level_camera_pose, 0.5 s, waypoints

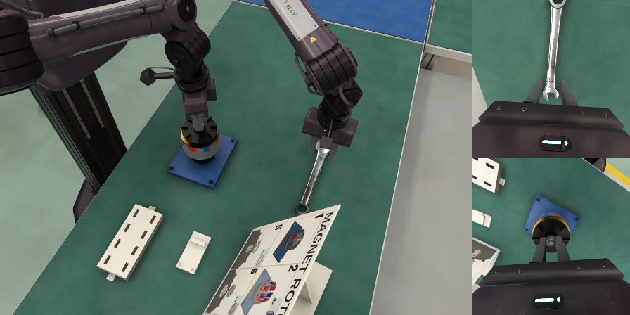R -95 667 564, 0 100 0, -15 0 99, 18. L 201 759 543, 0 100 0, -92 0 40, 35. Base. Camera 812, -1 82 57, 100 1 0
R476667391500600500485500599018 L550690386500600500408500540035 B500500500

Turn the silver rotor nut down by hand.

R476667391500600500493500600029
